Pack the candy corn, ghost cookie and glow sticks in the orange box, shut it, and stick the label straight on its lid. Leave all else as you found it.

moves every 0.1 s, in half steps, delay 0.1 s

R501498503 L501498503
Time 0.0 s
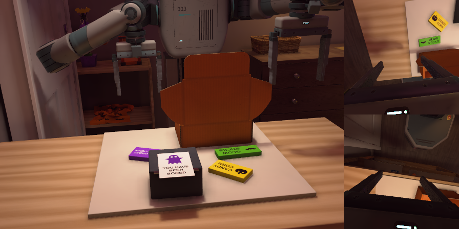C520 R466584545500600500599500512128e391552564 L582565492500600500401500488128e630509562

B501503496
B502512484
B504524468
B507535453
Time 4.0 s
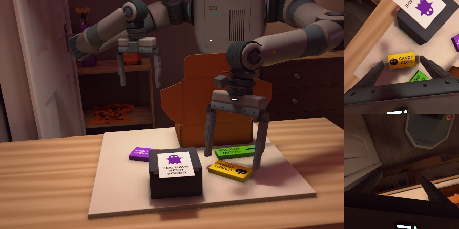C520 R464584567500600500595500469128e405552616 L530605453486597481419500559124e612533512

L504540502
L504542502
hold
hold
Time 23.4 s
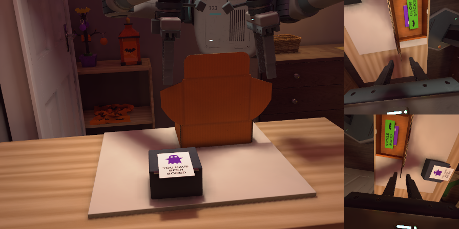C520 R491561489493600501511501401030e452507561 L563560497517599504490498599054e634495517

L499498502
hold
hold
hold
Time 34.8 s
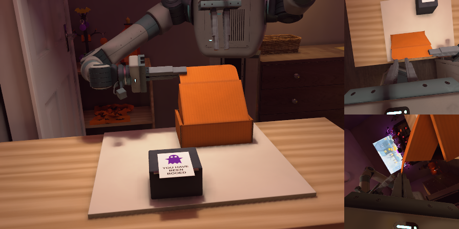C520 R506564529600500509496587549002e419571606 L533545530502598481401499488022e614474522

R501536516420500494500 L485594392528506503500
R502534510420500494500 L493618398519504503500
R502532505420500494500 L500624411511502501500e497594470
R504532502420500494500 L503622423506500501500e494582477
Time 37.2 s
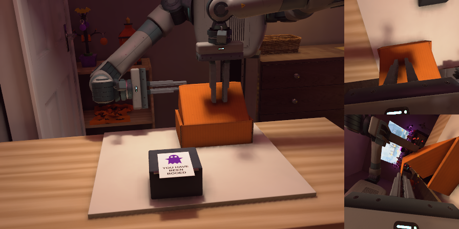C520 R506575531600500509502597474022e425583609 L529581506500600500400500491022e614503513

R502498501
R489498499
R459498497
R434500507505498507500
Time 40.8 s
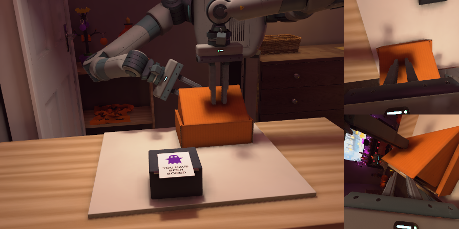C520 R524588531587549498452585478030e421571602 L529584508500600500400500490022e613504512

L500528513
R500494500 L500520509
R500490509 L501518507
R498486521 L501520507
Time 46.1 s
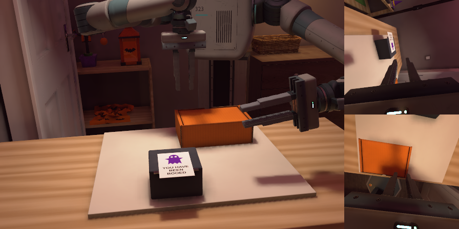C520 R498575515500600500400500490030e423521553 L530574448402517492483402498030e646561524

B535464502
B527473501
B516484501
B506494500
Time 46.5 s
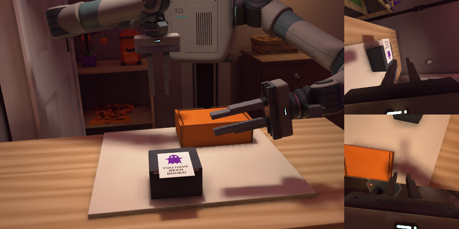C520 R484575508500600500401500490030e411520546 L516574441402517492483402498030e633561518

hold
hold
hold
hold
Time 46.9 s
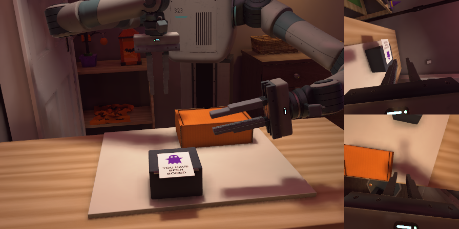C520 R485574508500600499401500490030e409520545 L517573441402517492483401499030e632561517

hold
hold
hold
hold
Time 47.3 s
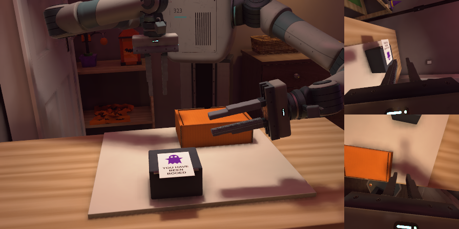C520 R484574507500600500401500490030e408520545 L516573441402517492483401498030e631561516

hold
hold
L502514474
L505532445
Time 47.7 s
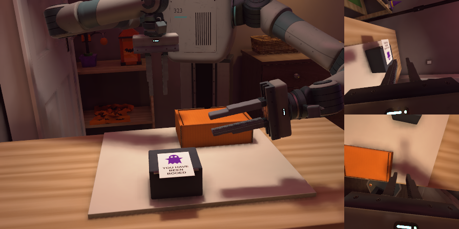C520 R484574507500600500401500490030e409520545 L516574441402517492483401498030e631561517

L509552415
L507564405
L488570422
L462570447
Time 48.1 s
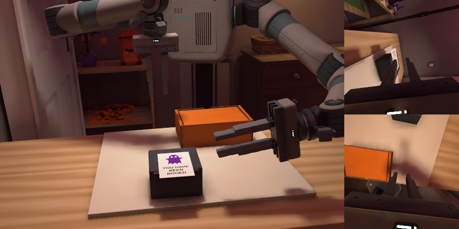C520 R484574507500600500401500490030e409520545 L518583427402517493483401499030e620564511

L450558475
L452544489
L470526498
hold
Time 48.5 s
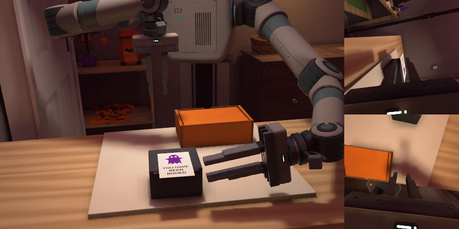C520 R484574507500600500401500490030e409520545 L510593421402517492483401499030e602567507

hold
hold
L475498501
L452500498
L435500496
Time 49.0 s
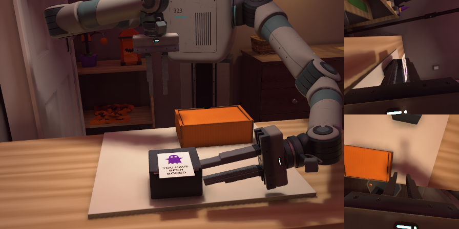C520 R484574507500600500401500490030e409520545 L508594421402517492483401499030e599568506

L439500496
L458498499
hold
hold
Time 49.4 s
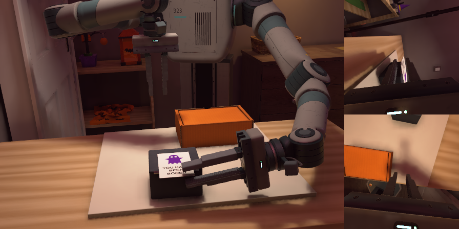C520 R484574507500600500401500490030e409520545 L499594420402517492483401498030e593568505

hold
hold
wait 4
L502496505
hold
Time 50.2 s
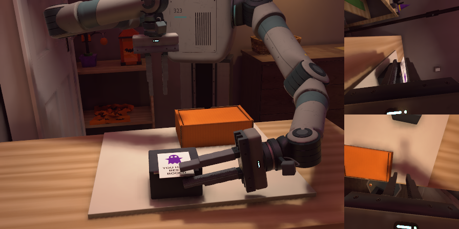C520 R484574507500600500401500490030e409520545 L498594420402517492483401498030e593568505

hold
hold
L499496502498500499470
hold
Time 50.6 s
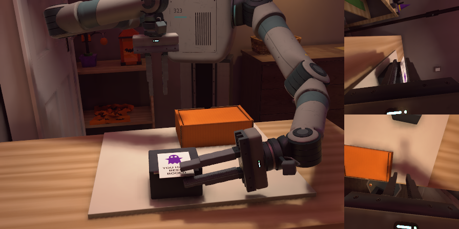C520 R484574507500600500401500490030e409520545 L499594420402517492483401498030e594568505

hold
hold
R504498504
R538500514 L498490504
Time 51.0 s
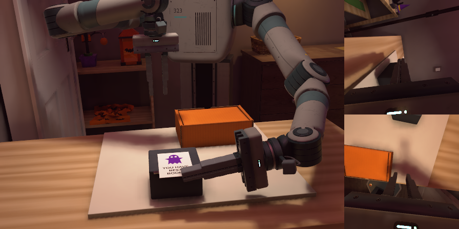C520 R484574507500600500401500490030e409520545 L499594420402517492483401499000e593568505

R579502526 L498478504
R617504539 L498462504
R639504548 L500452504
R644506552 L500442504
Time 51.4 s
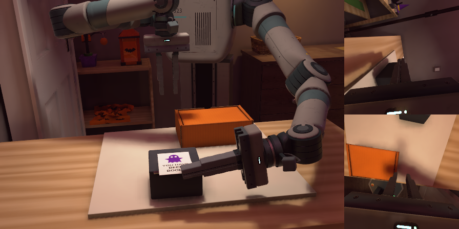C520 R494575511500600500401500490030e416520540 L499591420402517492483401499000e595567505

R635506552 L501436507
R612504545501500498500 L508424520
R584502533 L520418541499500502500
R550500521 L538428575496500504500e606500533
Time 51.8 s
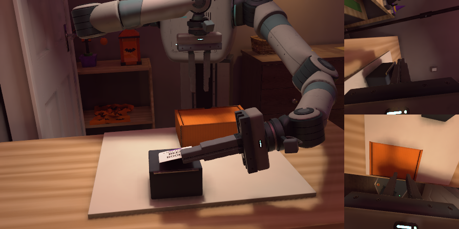C520 R518576519499600500401499490030e435520533 L499581421402517492483402499000e600564504

L555448604493500505500e630512554
L570470624492502507500e639518572
L574486633490502506500e635522583
L574500638489502508500e626522592
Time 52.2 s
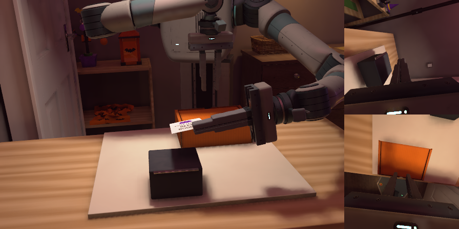C520 R524576521500600500401500490030e441520532 L509571438402515491485401503000e628565516

L572508641489502508500e619520598
L567512643491502509500
L561512647491502509500
L550516650491502509500
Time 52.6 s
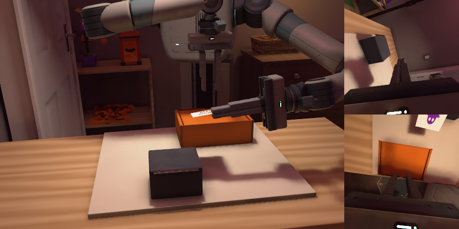C520 R524576521500600500401500490030e441520532 L521573462401510490489401508000e648567534

L538520651489502508500e578506604
L524526644490502506500e563508594
L514528632490502506500
L506526608493502505500
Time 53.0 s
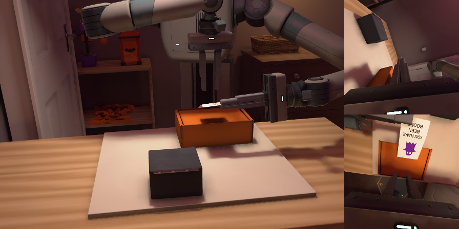C520 R524576521500600500401500490030e441520532 L528576486401505489493401514000e660568551

L504518582496500504500e516532562
L500510549496500503500
hold
L498500508
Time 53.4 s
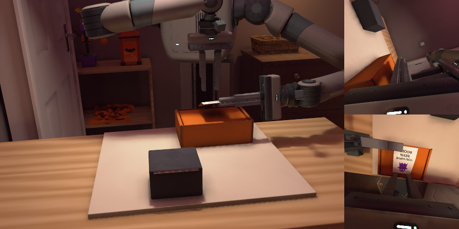C520 R524576521500600500401500490030e441520532 L529580499401503489495402517000e663572559

hold
hold
hold
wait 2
L499500502
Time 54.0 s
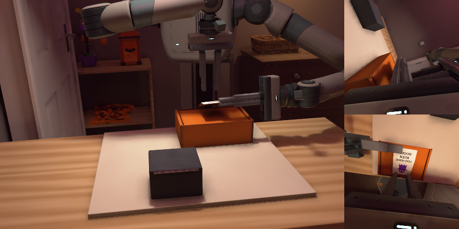C520 R524576521500600500401500490030e441520532 L529580500401502489496402517000e663572559

hold
hold
hold
R498512504 L496512507e491520509
R498526504 L496526509e487534518
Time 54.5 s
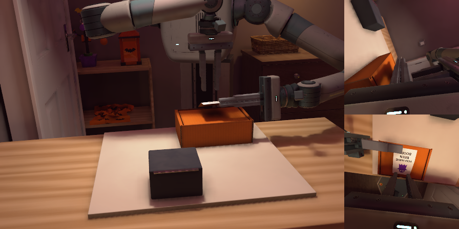C520 R524577521500600500401500490030e441521532 L529581500401503489496402517000e662573559

R498542504 L496534509e484540519
R499548502 L499534502
R497556501 L498530499
R499558502 L500524496
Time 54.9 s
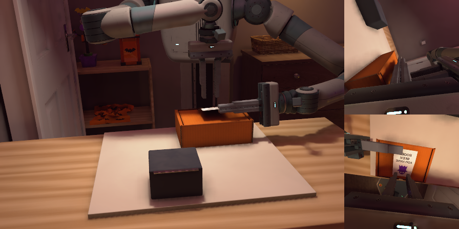C520 R524585521500600500401500490030e440526532 L528587500401502489496402517000e660579562

R499554502 L499514497
R498546504
R499536502
R498526504 L498498504
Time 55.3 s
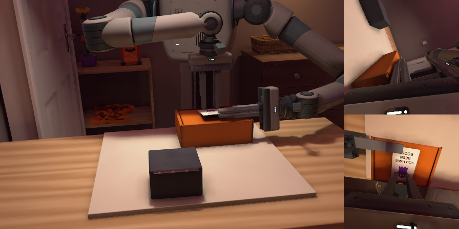C520 R524593521500600500401500490030e440531533 L529589499401502489496402517000e659580563

R499516502
hold
hold
L499500502500500500513
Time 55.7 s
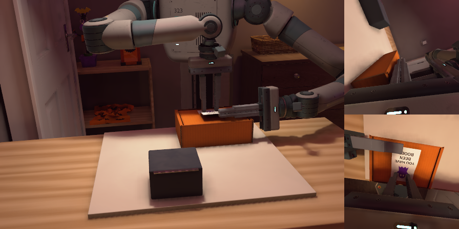C520 R524594521500600499401500490030e440532533 L529589500401502489496402517000e659580563

hold
hold
hold
L498502499
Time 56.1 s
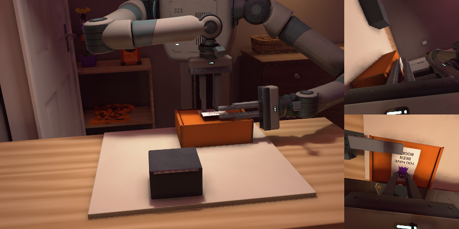C520 R524594521500600499401500490030e440532533 L528588500401503489495402517012e659580562

R499506502 L500498491
L502494479
R499504502 L503494459
L507492445
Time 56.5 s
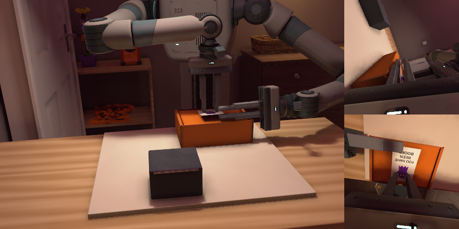C520 R524594521500600499401500490030e440532533 L529588497401503489495402517013e659580561

L515480447
R498502504 L526466457
R498490504 L535454466e504486493
R499478497 L540450469e507482495
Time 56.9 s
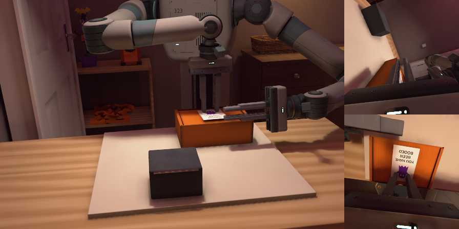C520 R524594521500600500401500490030e440532533 L532585489401502489496402517013e657579558

R502476465 L539450471e510480494
R506484434 L536454473e510478489
R506506438 L528464480e504488493
R503522463 L517478488e499500497
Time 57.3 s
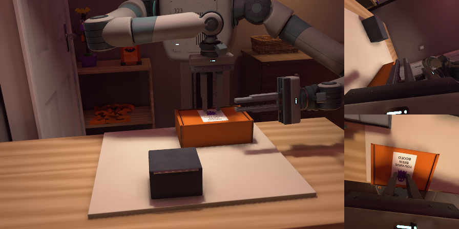C520 R525592514500600500401500490030e441530532 L539577484401503489496402517013e659575557

R501522489 L509486496e496506500
R499510502 L502494501
R499492502
R499480497
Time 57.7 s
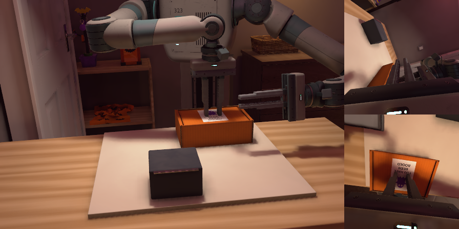C520 R525594511500600500401500490030e443531532 L540575482401503489496402517013e659575557

R502476465
R505484436
R506504438
R505520464
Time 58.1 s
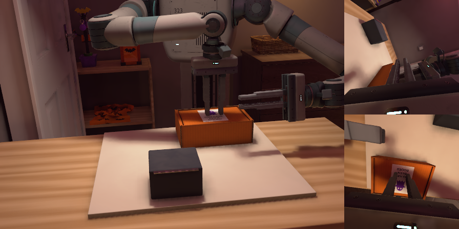C520 R526592503500600500401500490030e446529531 L540575482401502489496402517013e659575557

R500522491
hold
hold
hold
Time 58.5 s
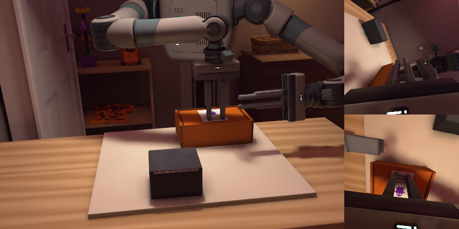C520 R526594501500600500401500490030e447530531 L540575482401502489496402517013e659575557

hold
hold
R496486503500500500520 L499498502500500500537
R494466504
R477442506
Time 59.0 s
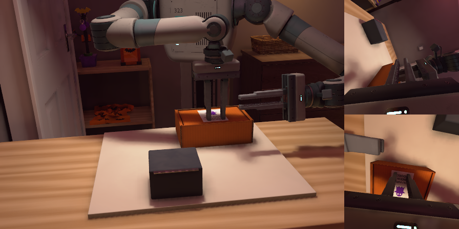C520 R526593501500600500401500490050e446529531 L540575482401502489496402517045e659575557

R457424510 L498496504
R439416514
R430412514
R432416515
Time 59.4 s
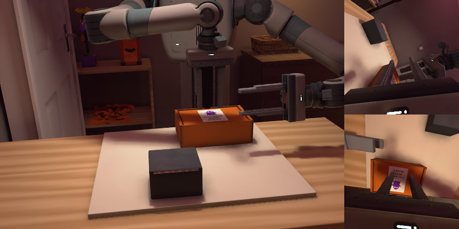C520 R519581502500600499401500490050e438521533 L540575482401502489496402517050e659575557

R439422514
R454442511
R469460509e478466509
R484480505e491476504
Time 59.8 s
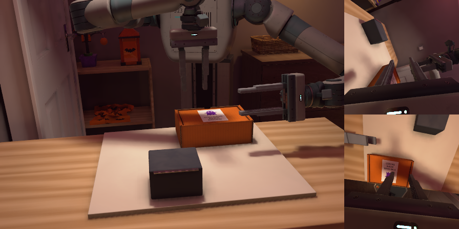C520 R509569504500600499401500490050e430515535 L540575482401502489496402517050e659575557

hold
hold
hold
hold
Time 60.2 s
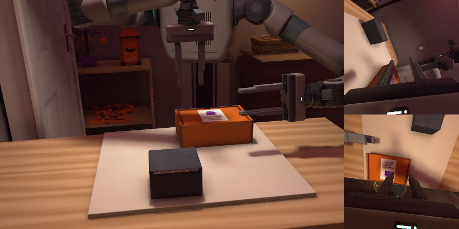C520 R508567504500600500401500490050e430512535 L540575482401502489496402517050e659575557

hold
hold
hold
hold
